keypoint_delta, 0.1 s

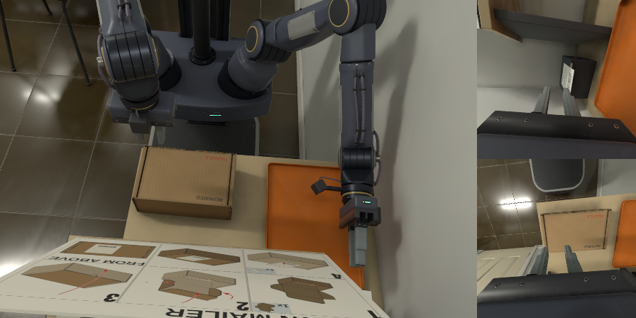R -138 667 430, 0 100 0, 100 0 -6, 30. L 286 771 215, -10 14 -98, 1 99 14, 24. Base. Camera 890, 5 87 50, 100 -6 0

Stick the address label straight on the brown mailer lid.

R500500500 L500509495 B500500500
